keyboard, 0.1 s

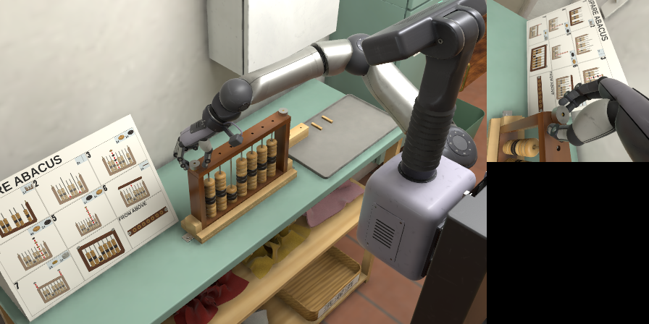R -110 861 965, 2 100 1, -100 2 -2, 28, tips 13 19 105, 20 60 106, 5 60 106, -8 34 55. Base. Camera 1086, 0 66 75, 100 0 0

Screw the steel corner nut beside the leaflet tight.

> q11 x1
